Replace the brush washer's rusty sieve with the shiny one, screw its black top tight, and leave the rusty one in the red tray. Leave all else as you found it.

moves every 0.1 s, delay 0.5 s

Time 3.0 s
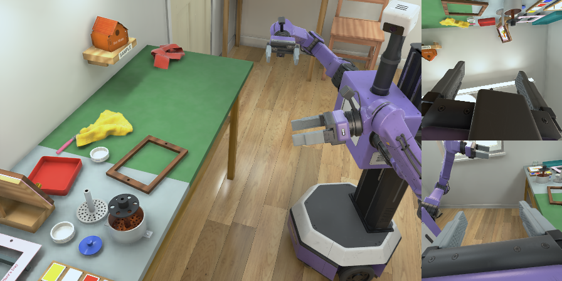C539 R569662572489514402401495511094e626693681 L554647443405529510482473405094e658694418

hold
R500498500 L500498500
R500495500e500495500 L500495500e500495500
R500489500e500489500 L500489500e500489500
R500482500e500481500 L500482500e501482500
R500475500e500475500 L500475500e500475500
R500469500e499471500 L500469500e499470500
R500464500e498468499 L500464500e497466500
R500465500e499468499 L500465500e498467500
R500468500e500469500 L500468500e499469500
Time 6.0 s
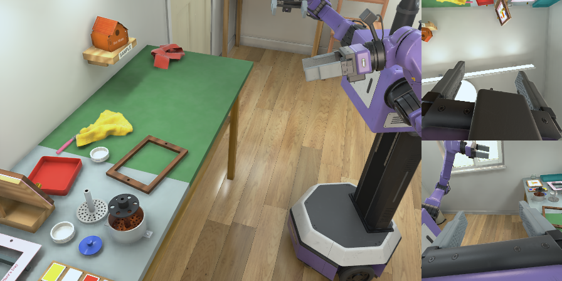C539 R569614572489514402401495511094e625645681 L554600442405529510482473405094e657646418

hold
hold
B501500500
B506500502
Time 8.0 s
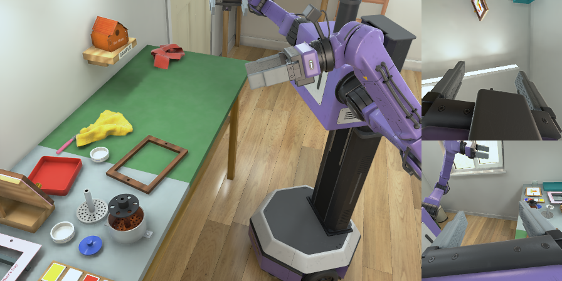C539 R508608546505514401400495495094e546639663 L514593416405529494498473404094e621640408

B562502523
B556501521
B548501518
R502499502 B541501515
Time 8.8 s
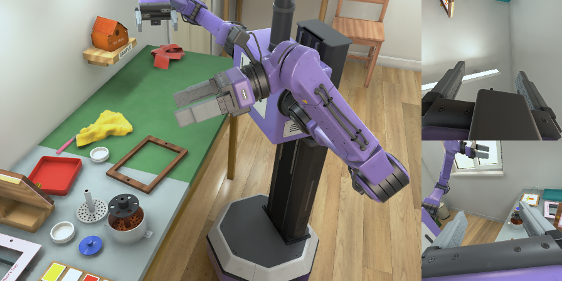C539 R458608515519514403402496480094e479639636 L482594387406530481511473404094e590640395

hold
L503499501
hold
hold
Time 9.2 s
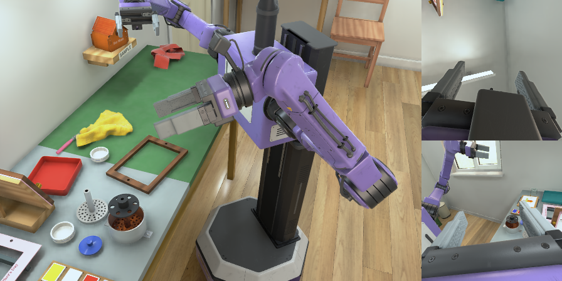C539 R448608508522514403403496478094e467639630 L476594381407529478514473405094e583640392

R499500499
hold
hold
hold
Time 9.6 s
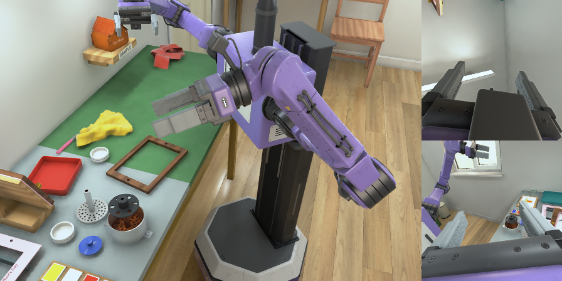C539 R449608509521514403403495478094e467639630 L477593381407529478514473405094e583640392

R500500500 L496504500500500498500
L488512501502500493500
L476524503503499486500
L464539507505499479500
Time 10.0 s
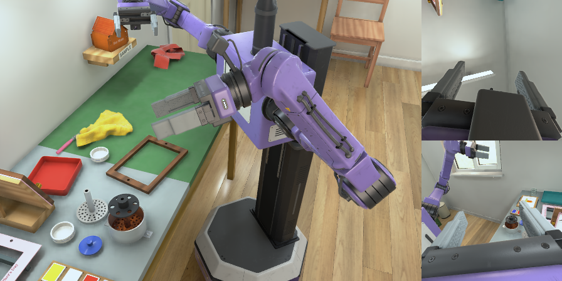C539 R449608508522514403403495478094e466639630 L477593381407529478514473405094e583640392

L453555512507499471500e459471496
L446571519509498465500e444470497
L442585527510498460500e430474499
L444597538511498457500e421481503
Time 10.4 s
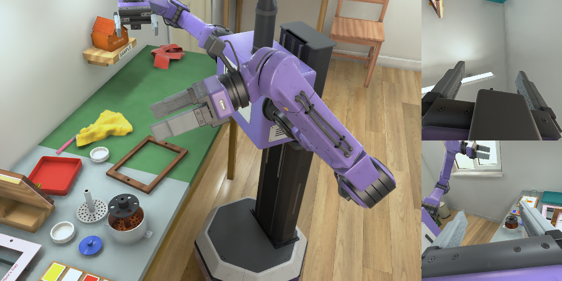C539 R449608508522514403403495478094e466639630 L473598381410537478512474404094e582638391

L449604548512498456500e415491508
L459606556512498457500e414501513
L469602561511499459500e418513517
L479594562510499463500e426520520
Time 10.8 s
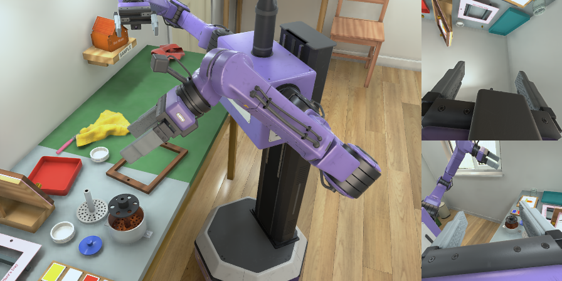C539 R449608508521514403403495478094e466639630 L458616386427565481506479402094e567629390

L488581559509499468500e437523521
L495564551507499475500e452522519
L499544538505499482500e468516515
L500525523e482511509
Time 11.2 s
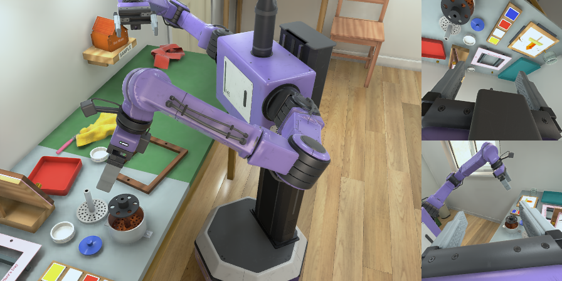C539 R448608508522514403403495478094e466639630 L444649402465593491500490400094e540627393

L501511510
hold
hold
R500500500
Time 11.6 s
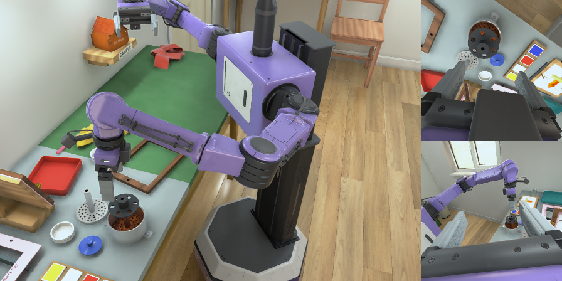C539 R448608508522514403403495478094e466639630 L440671419496600499500499400094e522634399

hold
R500502499501500500500 L500502500500500500460
R500508495503502499500 L502511500500500500460
R500517490507504498500 L504522500500500500462
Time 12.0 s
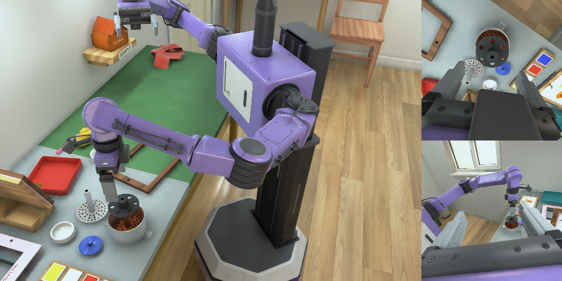C539 R449608508522514403403495478094e466639630 L441674421500600500500500400094e520635400

R499529483511507497500 L506534499
R498539477515509497500 L506541499
R498546473518511497500 L505540500
R498549471519512496500 L503534500500503500500
R498551472520513496500 L501522500500513500500
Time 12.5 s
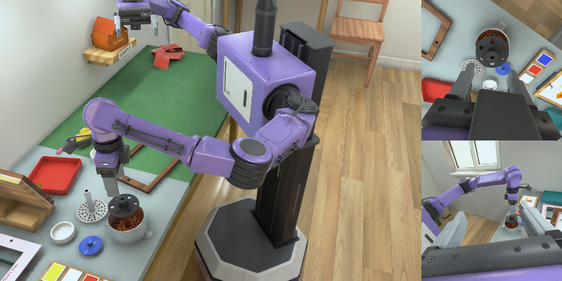C539 R449609508521516403402496478094e466639629 L441676421500600500500500400054e521637400

R497550472519514496500 L500511500500527500500
R497550472519515497500 L500504500500545500500
R497549472519515497500 L500501500500561500500e501494500
R498548472519516497500 L500500500500571500500
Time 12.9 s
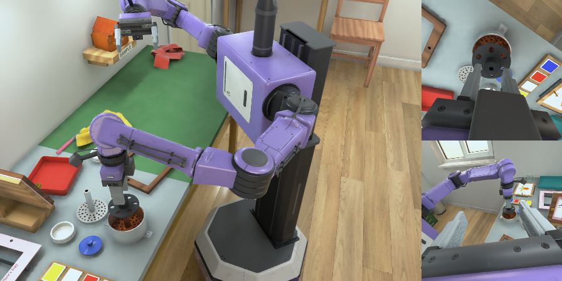C539 R448623499511533406401503489094e463636626 L443689421500600500500500400038e523643398

R498548473518516497500 L500500500500575500500
R497547473518517497500 L500500500500576500500
R497547474517517498500 L500500500500576500500
R497545474517517498500 L500499500500577500500e500492501
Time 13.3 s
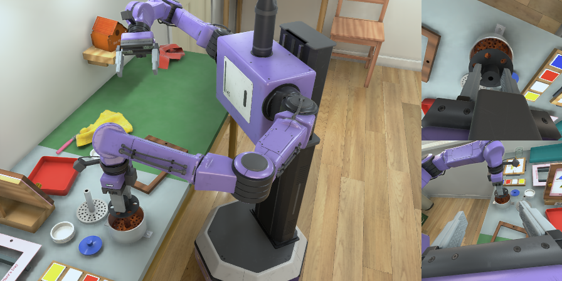C539 R447637491501549413400508503094e457630618 L443692421500600500470500405038e523642398

R497545474517517499500 L500499500500577500500
R497543474516517499500 L501500500500577499500
R498539476515516500500 L500500500500577499500
R498532481512513500500 L500500500500577500500
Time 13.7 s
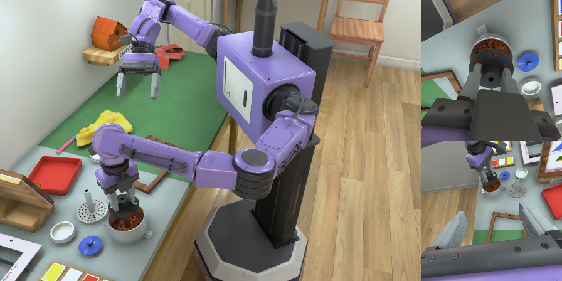C539 R446652483489566425403509522094e452622605 L443692421500600500410499456038e523639398

R499524487509510500500 L500499500500572500500
R499514493 L500499500500551500500
R500507497 L500499501500529500500
hold
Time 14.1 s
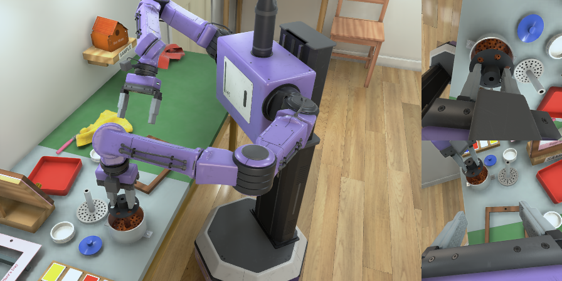C539 R445667474478578441409505540094e448615587 L443692421500600500407500537038e524637398

hold
hold
L500500500500498500462
L500500500500488500500e500505499
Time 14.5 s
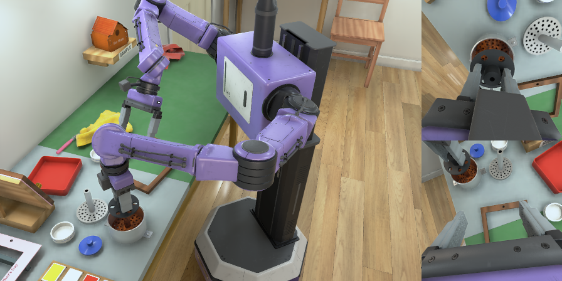C539 R445674470472583452414500550094e448612578 L443692421500600500456500590038e524634399

L500500500500476500500
L501500500500457500500
L501500500500442500500
L501500500500432500500
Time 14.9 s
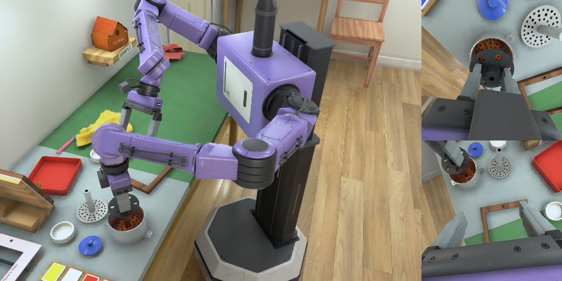C539 R445674470472583452414500550094e448612578 L443692421500600500459500591038e524634399

L500500500500427500500
L501500500500426500500e498510499
L501500500500426500500
L501500500500426500500
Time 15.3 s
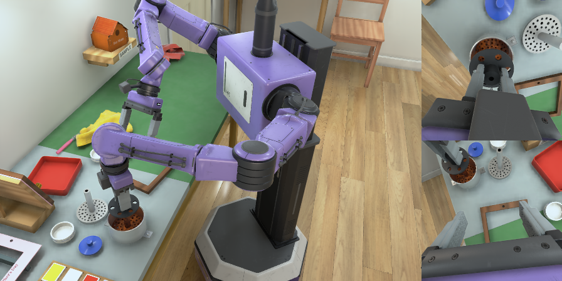C539 R445674470472583452414500550094e448612578 L442692421500600500436500577029e524636399

L501500500500426500500
L501500500500426500500
L501500500500426500500e500510499
L501500500500426500500
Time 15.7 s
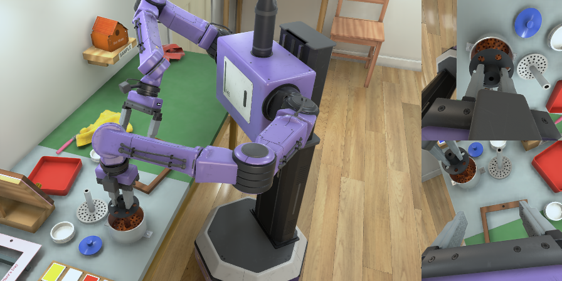C539 R445674470472583452414500550094e448612578 L443692421500600500400500499029e523638398

L501500500500426500500
L501500500500425500500
L501500501500425500500e498514500
L500500501500426500500
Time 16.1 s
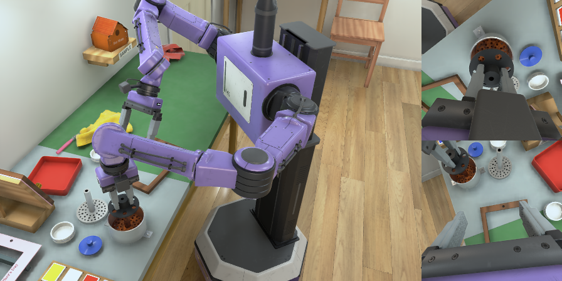C539 R445674470472583452414500550094e448612578 L443692421500600500424500435029e523641398

L500500501500426500500
L500500501500426500500
L500500501500426500500
L500500500500426500500
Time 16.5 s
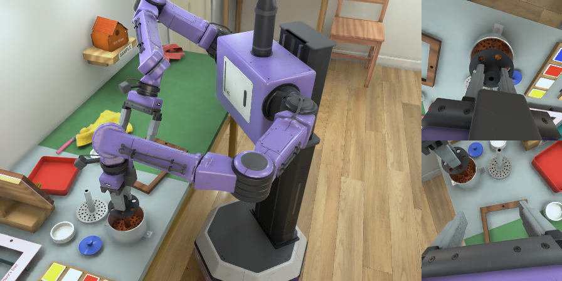C539 R445674470472583452414500550094e448612578 L443692421500600500505500400029e523644398

L500500500500426500500
L500500500500426500500e498514502
L500500500500426500500
L500499500500426500500
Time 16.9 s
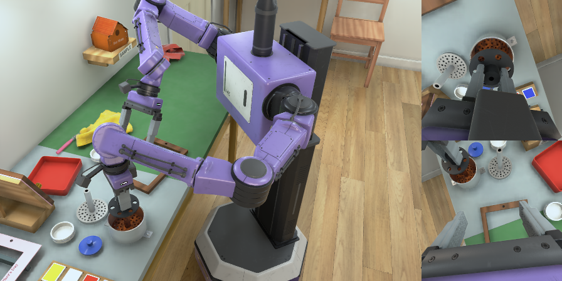C539 R445674470472583452414500550094e448612578 L443692421500600500568500427029e522648398

L500499500500426500500
L500499500500426500500
L500499500500426500500e497516504
L500498500500426500500
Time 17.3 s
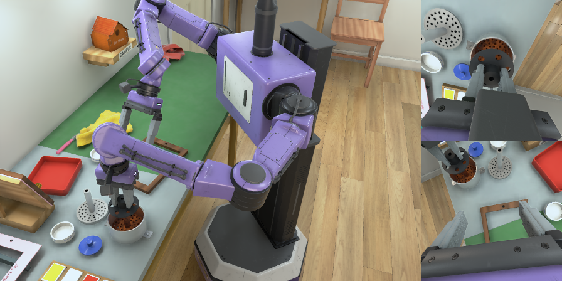C539 R445674470472583452414500550094e448612578 L443692421500600500600500499029e522652399

L500498500500426500500
L500498500500425500500
L500497500500429500500
L500497500500448500500
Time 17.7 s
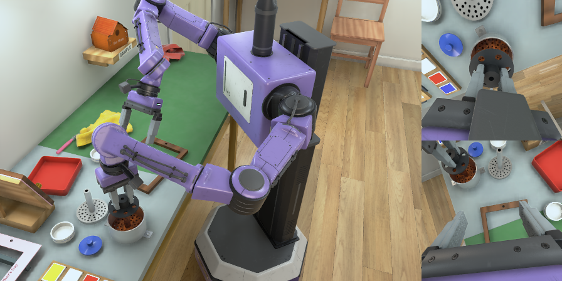C539 R445674470472583452414500550094e448612578 L442692421500600500570500571029e521656399

L500497500500470500500
hold
hold
hold
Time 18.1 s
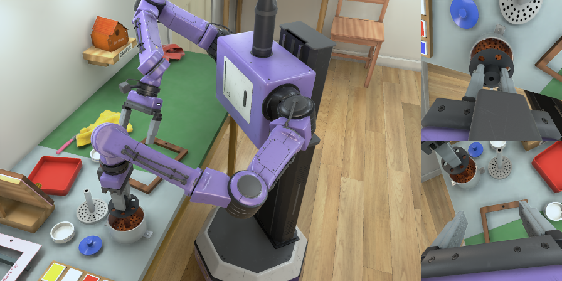C539 R445674470472583452414500550094e448612578 L442692421500600500497500600029e520661401

hold
L500498500500512500510
L500498500500525500508
L501500500500544500500
